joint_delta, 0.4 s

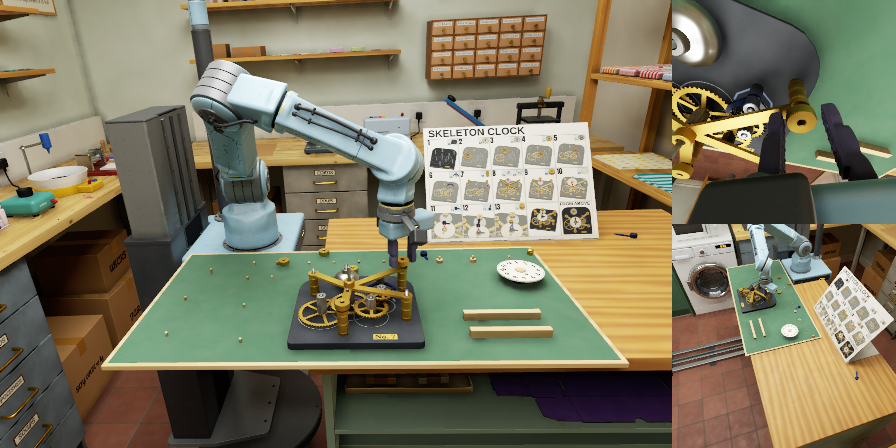R joints 84 50 64 100 -71 76 -146, 430 -362 93, 0 0 -100, 85 53 0, 32. Torso joints 523. Base. Camera 364 -1122 482, -6 92 -38, 100 4 -5

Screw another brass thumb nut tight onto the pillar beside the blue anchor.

R524576599484380601271488 B500500500
